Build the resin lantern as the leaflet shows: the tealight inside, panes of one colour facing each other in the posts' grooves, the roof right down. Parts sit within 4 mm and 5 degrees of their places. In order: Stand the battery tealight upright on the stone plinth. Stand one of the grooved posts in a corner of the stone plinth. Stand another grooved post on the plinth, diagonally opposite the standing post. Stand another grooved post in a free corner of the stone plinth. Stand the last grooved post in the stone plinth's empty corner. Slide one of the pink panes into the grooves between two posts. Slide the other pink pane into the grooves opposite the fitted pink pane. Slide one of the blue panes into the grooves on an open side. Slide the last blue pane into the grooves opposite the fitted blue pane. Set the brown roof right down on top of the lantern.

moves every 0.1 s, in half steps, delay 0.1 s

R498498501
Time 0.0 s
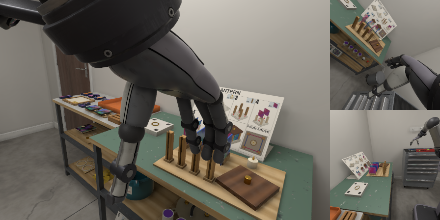C517 R502523286500600500573500568081t513490603i518589604m503590605r489590602e439473323

hold
Ri501500500r500491501
Rm501500500r500464495
Ri502500500m502500500r502446473
Rr502456456
Rr502479460
hold
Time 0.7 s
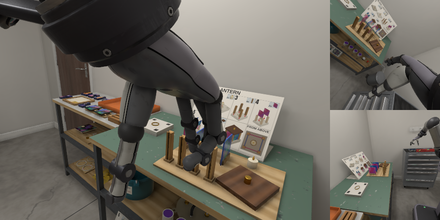C517 R502523286500600500573500568081t513490603i520589604m505590605r491534569e439473323

hold
Rr500501497
R499494502
R499482502e500484500
R498466501e500466500
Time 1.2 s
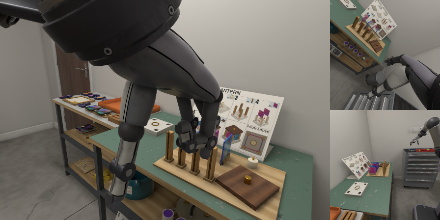C517 R502522286500600500573500568081t513489603i520589604m505590605r491534555e439472323

R498448501e500452500
R498438501e498446499
R498436501e499446498
R498442501e499446498
R498448501e500448500
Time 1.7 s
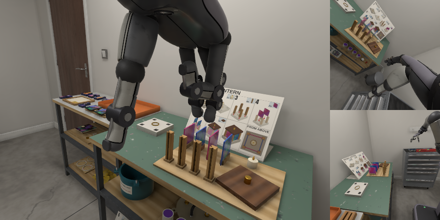C517 R502509286500600500573500568081t513489603i520589604m505590605r491534555e439461323

R499448502e500448500
R499448502e502448501
R499450502e502448501
R498460501e504450501
hold
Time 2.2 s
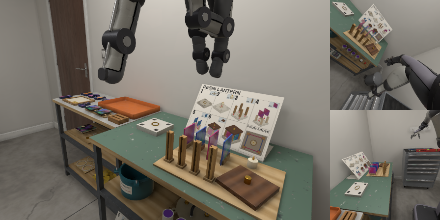C517 R502499286500600500573500568081t513489603i520589604m505590605r491534555e439450323

hold
hold
hold
hold
B501500503
B506499512
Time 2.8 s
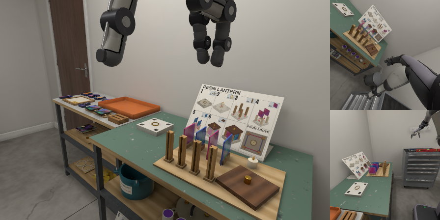C517 R502499287500600500573500569081t513489603i520589604m505590605r491534555e439448323

B513499525
B521498538
B527498551
B532498561
B535498568
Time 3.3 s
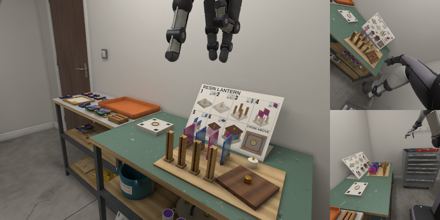C517 R514499314500600500561500579081t513489603i520589604m505590605r491534555e446448341

B537498572
B538498574
B538499572
B535499568
B532498562
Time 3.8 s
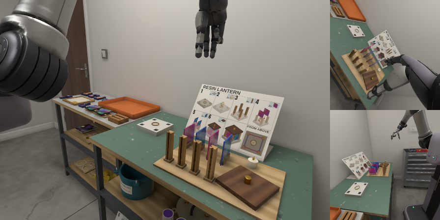C517 R523499365500600500538500593081t513489603i520589604m505590605r491534555e450448373

B527498552
B521498540
B514499527
B507499514
hold
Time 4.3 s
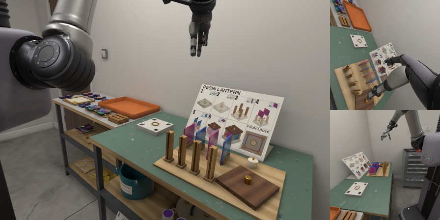C517 R523499391500600500525500597081t513489603i520589604m505590605r491534555e449448388

B500500501
B501500502
B502500505
B503500506
B504500508
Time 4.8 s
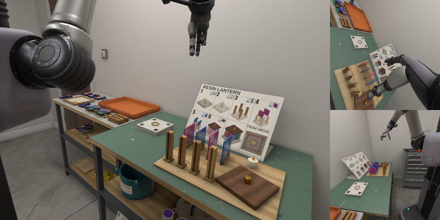C517 R522499393500600500524500597081t513489603i520589604m505590605r491534555e449448390

B505499509
B506499510
B506499511
B506499513
B507499514
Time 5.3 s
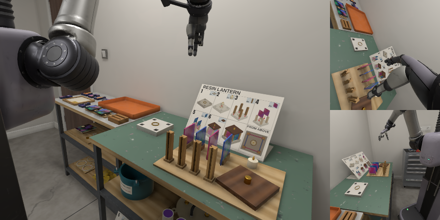C517 R521499401500600500520500598081t513489603i520589604m505590605r491534555e448448394

B508500515
B508500515
R498498501 B508499516
B509499517
B509499517
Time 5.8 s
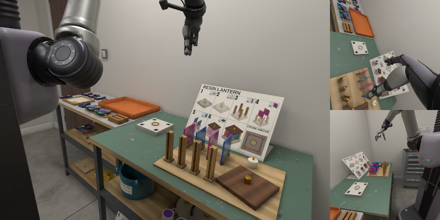C517 R519499412500600500514500599081t513489603i520589604m505590605r491534555e447448401

B509499517
B509499518
B509499518
B509499517
B509499517
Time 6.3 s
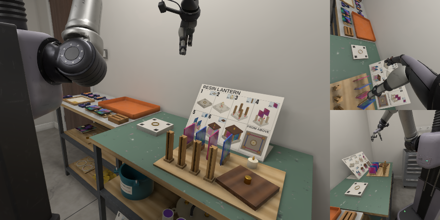C517 R516499424500600500507500600081t513489603i520589604m505590605r491534555e444448409

B509499517
B508499516
B508499515
B508499515
B507500514
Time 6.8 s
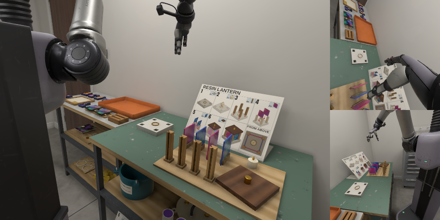C517 R513499435500600500501500600081t513489603i520589604m505590605r491534555e442448416

B506500513
B506499512
B506499511
B505500510
B504500508
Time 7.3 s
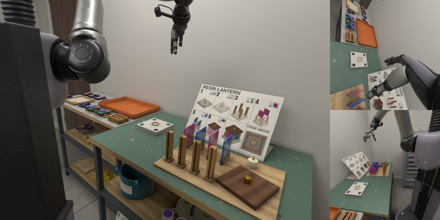C517 R509499444500600500496500600081t513489603i520589604m505590605r491534555e440448420

B504499507
B503499505
B502500504
hold
hold
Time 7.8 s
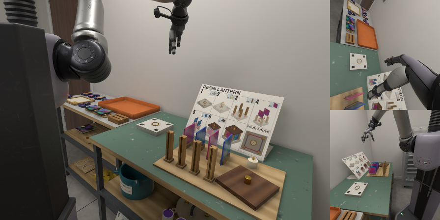C517 R508499447500600500495500600081t513489603i520589604m505590605r491534555e439448422

hold
hold
hold
hold
hold
hold
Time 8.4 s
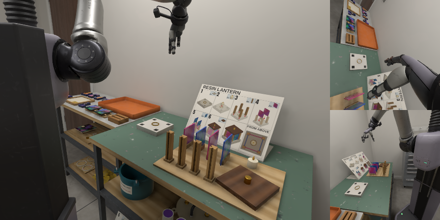C517 R508499446500600500495500600081t513489603i520589604m505590605r491534555e439448422

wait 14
R510488495500504500500t500505501i500492501m500495500
R524484488500510500500t500512501i500485501m500488500
R548500478500520500500m500488500
R568530467500530500500t500512500i500491500m500488500
R589560459500538500500t500505500m500495500e566510517
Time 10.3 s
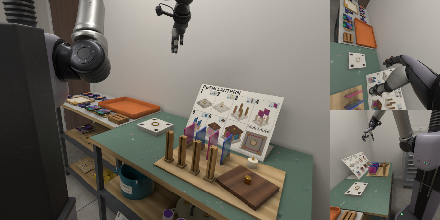C517 R514498444500600500503500600064t513500604i520575605m505578605r491534555e444447422

R601582454500544500500t500505500m500495500e581516521
R610592450501546498500t500510500i500495500m500496500e592522520
R612596449501548498500t500502500i500499500m500498500e600526514
R615598446499548498500t500510500i500495500m500495500r500500499e604534509
R615598446499550498500t500497500i500502500m500501500r500499500e605542503
